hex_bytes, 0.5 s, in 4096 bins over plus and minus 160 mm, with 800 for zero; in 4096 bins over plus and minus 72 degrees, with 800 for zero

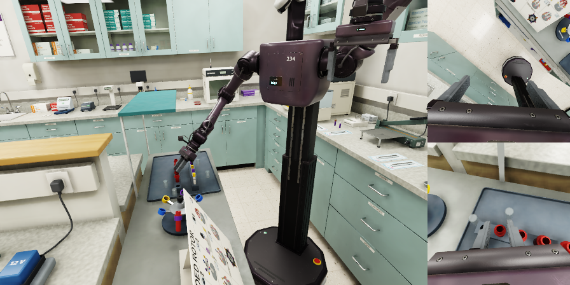R -225 573 1110, -61 71 -35, -49 1 87, 30. L 352 75 601, 0 100 0, -72 0 70, 110. Base. Camera 684, -2 36 93, 100 5 0

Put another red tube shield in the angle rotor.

75B7FD8B0800800800B93800800800800800800000800800800
